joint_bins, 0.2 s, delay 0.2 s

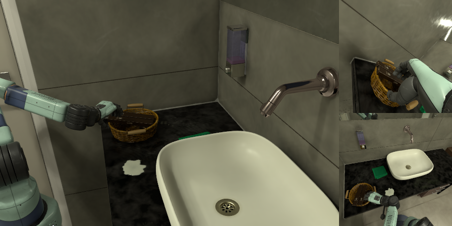R joints 32 -69 87 139 143 80 -101, 47 457 106, -5 51 -86, -7 86 51, 44, tips 15 17 124, 21 76 125, 4 76 125, -12 77 122, -28 79 110. Camera 829 -441 729, -44 77 -46, 88 47 -5

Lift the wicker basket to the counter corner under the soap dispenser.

136 134 148 127 140 124 111 85 128 129 128 128 125 128 128 126 128 128 125 128 128 125 128
